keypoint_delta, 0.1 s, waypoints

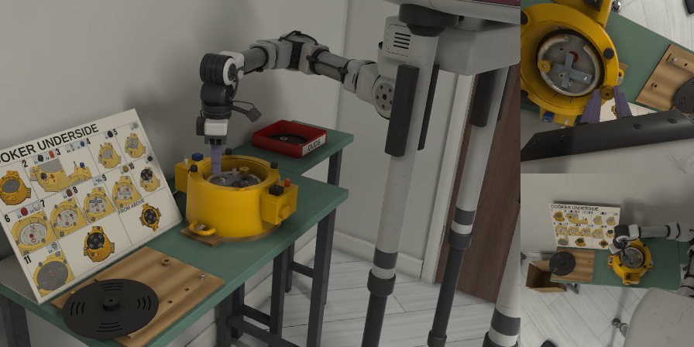R -81 510 1183, -1 100 0, 1 0 -100, 23. Base. Camera 1447, 2 41 91, 100 -4 0

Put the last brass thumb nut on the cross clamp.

R514503545495499475510499525 B500500500
